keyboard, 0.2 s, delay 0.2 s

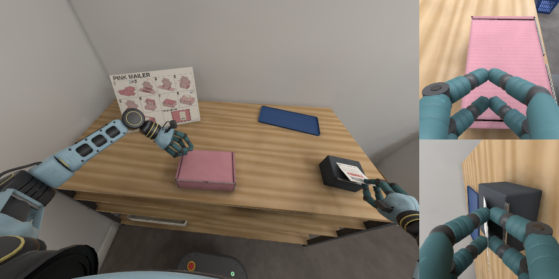R 563 483 219, 26 42 87, -11 91 -41, 0, tips 19 -5 131, 19 7 132, -19 5 131, -19 -8 131. L -89 464 364, 75 67 -4, -6 1 -100, 0, tips 19 5 130, 19 -8 130, -19 -7 130, -19 7 130. Base. Head 8 48. Camera 1396, 0 74 67, 100 0 0

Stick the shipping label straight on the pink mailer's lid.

R> r2
